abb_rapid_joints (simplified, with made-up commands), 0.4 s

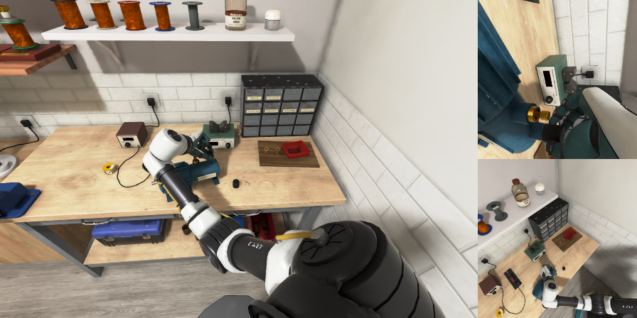R joints 35 2 77 -48 -88 7, 536 -396 956, -34 -58 -74, 86 -51 0, 18, tips 13 29 124, 23 63 125, 1 62 125, -10 43 56, -22 41 51. Torso joints 358. Base. Head -46 42. Camera 66 -63 1465, 50 -53 -68, -72 -70 2
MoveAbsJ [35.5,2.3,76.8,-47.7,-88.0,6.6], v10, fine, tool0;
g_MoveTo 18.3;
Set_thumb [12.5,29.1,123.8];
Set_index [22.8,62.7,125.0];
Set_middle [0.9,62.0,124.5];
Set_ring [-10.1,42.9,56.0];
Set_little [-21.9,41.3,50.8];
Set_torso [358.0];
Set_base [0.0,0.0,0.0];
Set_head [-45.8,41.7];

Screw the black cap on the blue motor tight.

MoveAbsJ [36.1,2.3,75.9,-47.8,-88.9,7.5], v10, fine, tool0;
g_MoveTo 3.7;
Set_thumb [20.2,70.1,102.4];
Set_index [20.1,40.2,115.5];
Set_middle [4.6,42.9,114.8];
Set_ring [-10.4,42.4,56.2];
Set_little [-21.3,40.9,51.0];
